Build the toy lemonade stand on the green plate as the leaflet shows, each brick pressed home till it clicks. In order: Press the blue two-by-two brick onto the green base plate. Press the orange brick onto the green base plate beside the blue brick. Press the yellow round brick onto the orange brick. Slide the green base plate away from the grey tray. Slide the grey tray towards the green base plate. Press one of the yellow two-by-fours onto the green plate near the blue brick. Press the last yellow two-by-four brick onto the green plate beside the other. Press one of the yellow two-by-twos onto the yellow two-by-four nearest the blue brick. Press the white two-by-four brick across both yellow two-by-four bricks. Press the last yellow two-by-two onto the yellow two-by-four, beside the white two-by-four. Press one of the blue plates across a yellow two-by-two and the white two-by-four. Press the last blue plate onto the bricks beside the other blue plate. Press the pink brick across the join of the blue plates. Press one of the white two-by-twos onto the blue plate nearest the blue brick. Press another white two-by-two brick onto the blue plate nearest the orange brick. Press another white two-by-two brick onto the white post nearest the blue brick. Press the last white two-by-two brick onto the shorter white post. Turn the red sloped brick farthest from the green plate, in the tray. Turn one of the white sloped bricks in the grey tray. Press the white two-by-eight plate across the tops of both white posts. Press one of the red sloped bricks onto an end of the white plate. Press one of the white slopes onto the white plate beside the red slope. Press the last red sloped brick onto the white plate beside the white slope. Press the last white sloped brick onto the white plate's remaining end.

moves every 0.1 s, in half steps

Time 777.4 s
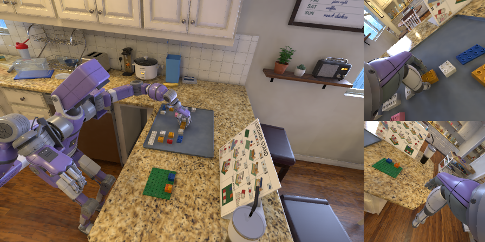C536 R417638350500600500596500472096t515488623i521606624m504606625r487607622e350643327 L518693509499600500401499515025t515472624i525432625m508431625r490460559e433654556

L500484500
L499466496
L494452480t505464484r500499498
L487448459
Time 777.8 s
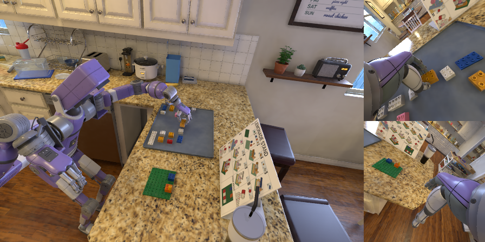C536 R417638350500600500596500472096t515488623i521606624m504606625r487607622e350643327 L517685506500600500401500515025t515472624i525432625m508431625r490458556e434652555

L477462429
L470484408e525488474
L467494397499500499500e531488466
Re500502500 L466500396e534494460
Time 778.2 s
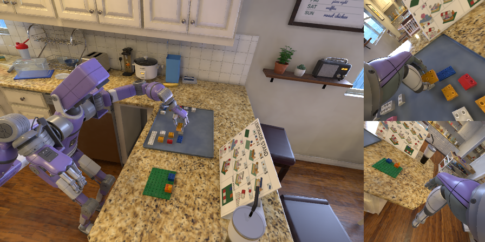C536 R417638350500600500596500472096t515488623i521606624m504606625r487607622e349642327 L510681486500600500401500515025t515472624i525432625m508431625r490458556e439650549

L466504396e539496452
L466502396e542498443
L467500397500502500500e539494440
L466502396e541496431
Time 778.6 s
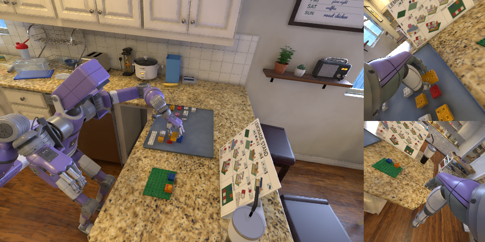C536 R417638350500600500596500473096t515488623i521606624m504606625r487607622e350643327 L503682465500600500401500516025t515472624i525432625m508431625r490458556e448649537

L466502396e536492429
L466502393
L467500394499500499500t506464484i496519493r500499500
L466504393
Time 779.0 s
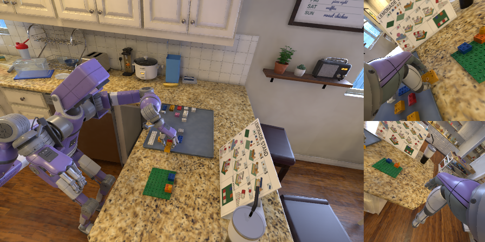C536 R417638350500600500596500472096t515488623i521606624m504606625r487607622e349642327 L495682439501600499401501516025t516472624i524432625m508432625r490457556e456647520

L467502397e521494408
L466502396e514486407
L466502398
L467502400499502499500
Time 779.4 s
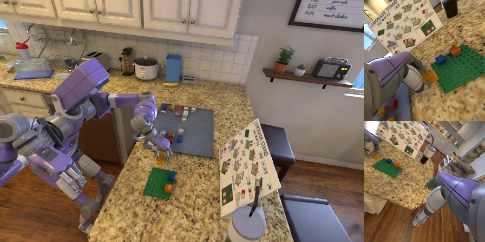C536 R417638350500600500596500472096t515488623i521606624m504606625r487607622e349642327 L488682419501600499401501516025t518472624i523432625m507433625r490457556e459645499

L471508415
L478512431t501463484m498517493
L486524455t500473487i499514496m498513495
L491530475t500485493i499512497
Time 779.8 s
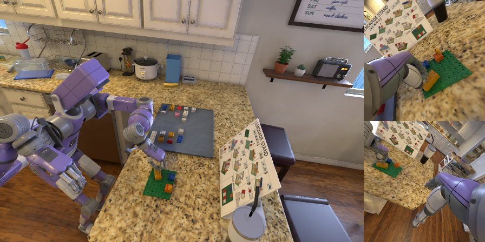C536 R417638349500600500596500472096t515488623i521606624m504606625r487607622e349642327 L483686404501600499401501517000t518447616i522441623m505450618r490457556e458647484

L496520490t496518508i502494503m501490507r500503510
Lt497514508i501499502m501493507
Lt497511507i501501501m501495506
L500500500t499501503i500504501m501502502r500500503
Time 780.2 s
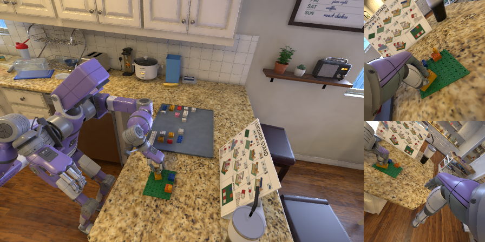C536 R417638350500600500596500472096t515488623i521606624m504606625r487607622e349642327 L483688403501600499401501517003t515460624i524440625m506445625r490460565e458649483

Lt500497501i500505500m500503501
L500500500t500506500i500500499m500494500
L500492500t500513500i500492499m500486500
L500484500500498500500t500518499i500484499m500478499
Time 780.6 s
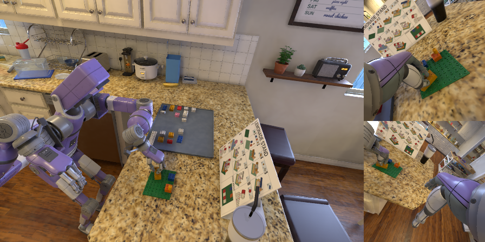C536 R417638350500600500596500472096t515488623i521606624m504606625r487607622e349642327 L483687403501600499401501516014t515467625i524438625m506437625r490460566e458648483

L501484501500486500500t500517500i500484501m500483500
L501490504501474501500m500491500
L500492503501470501500t500506500
L501492501500472500500
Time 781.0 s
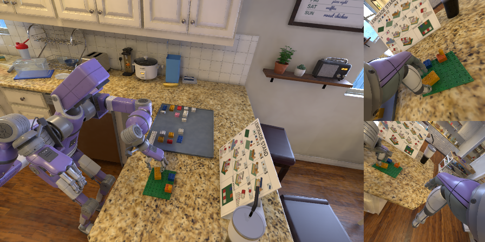C536 R417638350500600500596500472096t515488623i521606624m504606625r487607622e349642327 L483684403500600499400500498041t515480624i524425626m506425625r490460566e457647479

L501494501500472500500e493480479
L500496503501474501500e491468480
L500496503501480501500
L500498500500486500500e494484486
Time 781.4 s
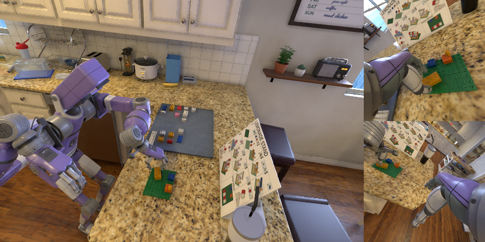C536 R417638350500600500596500472096t515488623i521606624m504606625r487607622e349642327 L483683404500600500402500481041t515481624i524425626m506425625r490460566e455642475

L500500500
hold
hold
hold
L508508500501502499500
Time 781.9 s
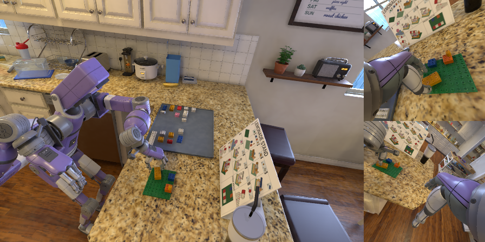C536 R417638350500600500596500472096t515488623i521606624m504606625r487607622e349642327 L483683404500600500402500479041t515481624i524425626m506425625r490460566e455641474

L514516500501504499500
L513526499500506500500
L508530500
L504528501500502500500
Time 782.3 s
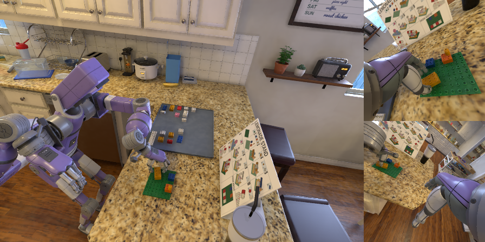C536 R417638350500600500596500472096t515488623i521606624m504606625r487607622e349642327 L486688404500600500402500482041t515481624i524425626m506425625r490460566e456644475

L500520500500502500500
L500510500
hold
L500500500
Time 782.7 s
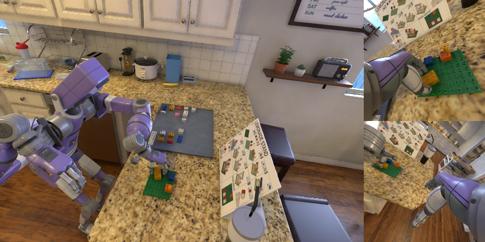C536 R417638350500600500596500472096t515488623i521606624m504606625r487607622e349642327 L486691404500600500401500483041t515481624i524425626m506425625r490460566e456646475

hold
Lt500496500i500504499m500502500
Lt500494500i500506499m500504500
Li500506500m500504500
Lt500496500i500504500m500504500
Lt500496500i500504500m500504500
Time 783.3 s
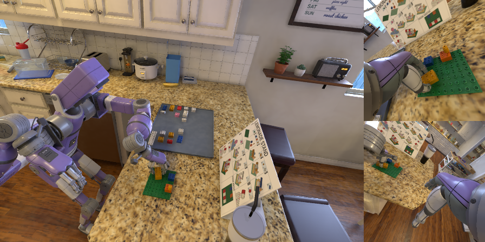C536 R417638350500600500596500472096t515488623i521606624m504606625r487607622e349642327 L486691404500600500401500483031t515476624i524430625m506429625r490460566e456646475

Lt500501500i499500500m500504500
Li500499500m500504500
Lt501492498i500504499m500502499
Lt502475493i499512497m500508497r500500497
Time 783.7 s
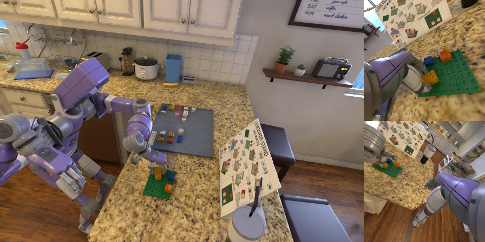C536 R417638350500600500596500472096t515488623i521606624m504606625r487607622e349642327 L486691404500600500401500483029t515476624i524431625m506432625r490460566e456646475

Lt504463486i498518495m499514494
Lt504462484i497519494m499517493r500500497
Li497520493m499518492r500500497
Li498521493r500500497
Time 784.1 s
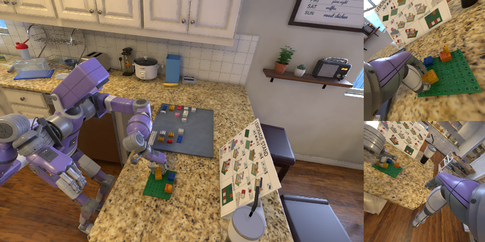C536 R417638350500600500596500472096t515488623i521606624m504606625r487607622e349642327 L486691404500600500401500483025t515472624i523432625m506432625r490460562e456646475

Lr500500497
Lr500500497
hold
Lr500499498
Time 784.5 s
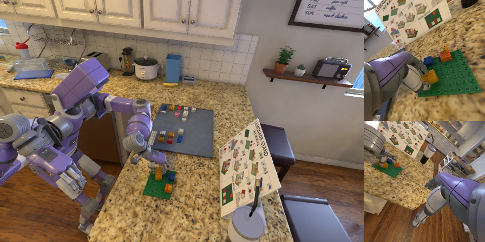C536 R417638350500600500596500472096t515488623i521606624m504606625r487607622e349642327 L486691404500600500401500483025t515472624i525432625m506432625r490460559e456646475

L500492500500506500500
L497484500500514500500
L493486499500524500500r500499498
L490492496499532499500
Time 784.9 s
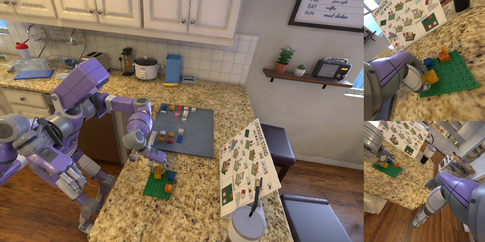C536 R417638350500600500596500472096t515488623i521606624m504606625r487607622e349642327 L485689404500600500400500493025t515472624i525432625m506432625r490459557e456645478

L489494497499536499500e507494532
L489498497499534499500r499499500e506494525
L492498497500520500500
hold
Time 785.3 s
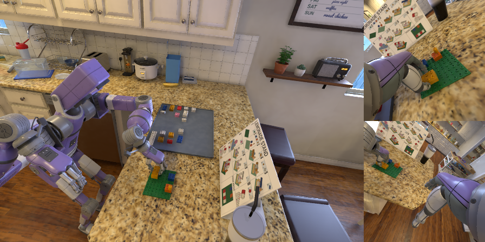C536 R417638350500600500596500473096t515488623i521606624m504606625r487607622e349642327 L483688403502600500401502516025t515472624i525432625m506432625r490457556e458644483

hold
hold
L500510500497498500500
L499518499496498501500
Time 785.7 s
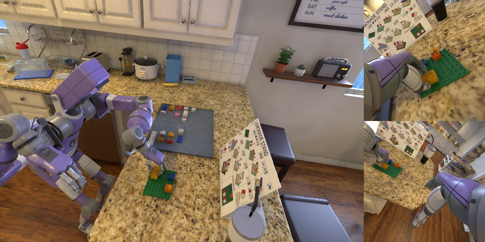C536 R417638350500600500596500472096t515488623i521606624m504606625r487607622e349642327 L483689403501600498401501515025t515472624i525432625m506432625r489457556e458644483

L499520499
L500514500
L501508501
L503506503
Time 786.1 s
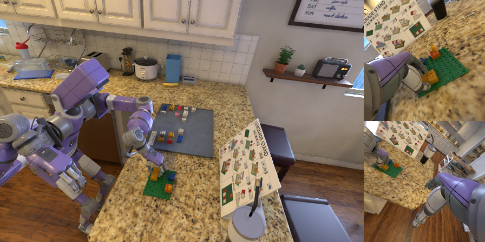C536 R417638350500600500596500472096t515488623i521606624m504606625r487607622e349642327 L483691403501600498401501515025t515472624i525432625m506432624r489457556e458646484

L504506501
L504508501
L504508501
hold
L503514503
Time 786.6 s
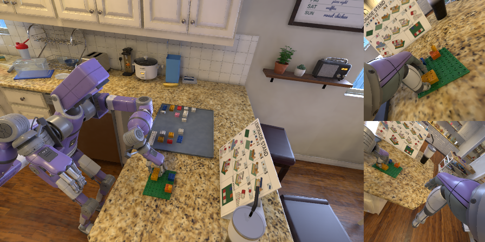C536 R417638350500600500596500472096t515488623i521606624m504606625r487607622e349642327 L483691403501600497401501515025t515473624i525433625m506432624r489457556e458646484

L501518501
L501524501
L501528501
L501532501
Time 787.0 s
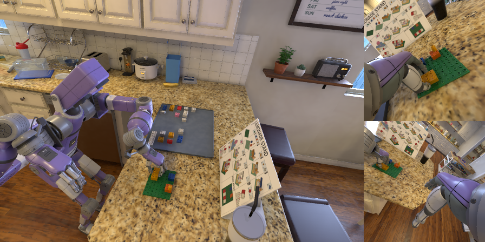C536 R416638350500600500596500472096t515488623i521606624m504606625r487607622e349642327 L483692403502600497401502515025t515473624i525433625m506432624r489457556e458647484

L501538501
L501542501
L500546503t505462483i497518494m499516494
hold
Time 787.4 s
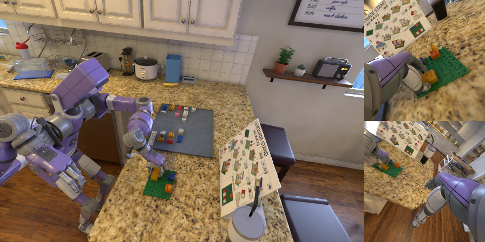C536 R416638350500600500596500472096t515488623i521606624m504606625r487607622e349642327 L483693402502600496401503515025t515473624i524434624m506433623r489457556e458648484

hold
hold
L500520503507502504500t502480494i499509498m500508498
L501504501509502506500t500500501i500501500m500501500
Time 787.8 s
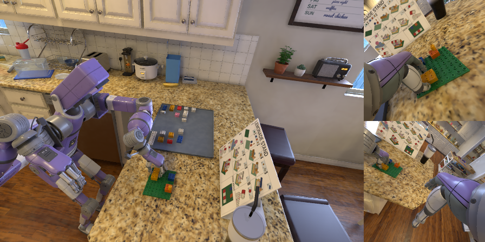C536 R417638350500600500596500472096t515488623i521606624m504606625r487607622e349642327 L483693402501600499401501516026t515474624i524433625m505433623r489457556e458647483

L501502501t500501500i500499500m500499500
L499502501t500501500
Lt500501499i500498500m500498500
L500500500t500502499i500498500m500498500
